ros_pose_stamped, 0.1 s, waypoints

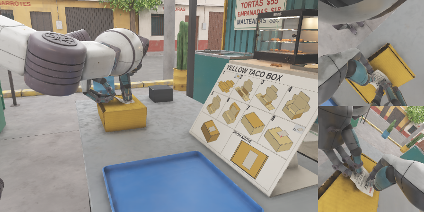R 700 3 103, 1 -3 -100, 2 100 -3, 0, tips 20 52 152, 30 64 154, 6 61 153. L 625 3 117, 81 -13 -58, 58 -2 81, 0, tips 22 -48 153, 30 -65 155, 6 -65 155. Base. Camera 465 -1042 374, 33 90 -28, 94 -35 0
right_pose: {position: {x: 0.6995, y: 0.0029, z: 0.1033}, orientation: {x: 0.010, y: 1.000, z: -0.015, w: 0.005}}
right_gripper: {position: 0.0000}
right_thumb: {thumb_x: 0.0205, thumb_y: 0.0524, thumb_z: 0.1525}
right_index: {index_x: 0.0296, index_y: 0.0637, index_z: 0.1543}
right_middle: {middle_x: 0.0058, middle_y: 0.0610, middle_z: 0.1525}
left_pose: {position: {x: 0.6253, y: 0.0033, z: 0.1168}, orientation: {x: 0.655, y: 0.600, z: 0.283, w: 0.362}}
left_gripper: {position: 0.0000}
left_thumb: {thumb_x: 0.0216, thumb_y: -0.0477, thumb_z: 0.1535}
left_index: {index_x: 0.0299, index_y: -0.0651, index_z: 0.1545}
left_middle: {middle_x: 0.0056, middle_y: -0.0649, middle_z: 0.1547}
base: {forward: 0.0000, left: 0.0000, turn_left: 0.000}

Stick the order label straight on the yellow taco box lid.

right_pose: {position: {x: 0.6991, y: 0.0016, z: 0.0986}, orientation: {x: 0.007, y: 1.000, z: -0.014, w: 0.009}}
right_thumb: {thumb_x: 0.0255, thumb_y: 0.0824, thumb_z: 0.1385}
right_index: {index_x: 0.0286, index_y: 0.0427, index_z: 0.1443}
right_middle: {middle_x: 0.0068, middle_y: 0.0540, middle_z: 0.1485}
left_pose: {position: {x: 0.6254, y: 0.0031, z: 0.1171}, orientation: {x: 0.654, y: 0.600, z: 0.288, w: 0.360}}
left_thumb: {thumb_x: 0.0223, thumb_y: -0.0528, thumb_z: 0.1521}
left_index: {index_x: 0.0297, index_y: -0.0617, index_z: 0.1533}
left_middle: {middle_x: 0.0058, middle_y: -0.0635, middle_z: 0.1532}
base: {forward: 0.0003, left: 0.0001, turn_left: 0.000}
